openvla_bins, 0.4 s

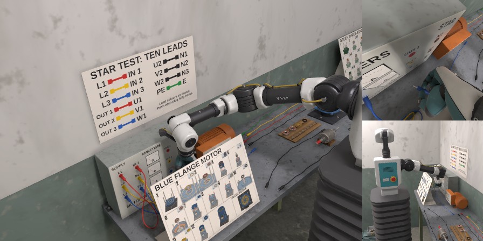R -11 225 1315, -30 93 22, 43 -7 90, 0, tips 18 36 106, 19 55 108, 7 45 63, -10 43 56, -22 42 51. Base. Camera 1004, -9 -85 -52

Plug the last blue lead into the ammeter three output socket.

131 116 130 143 173 162 0 128 128 128 128 128 128 128 128 128 128 128 128 128 128 128 128 128 128
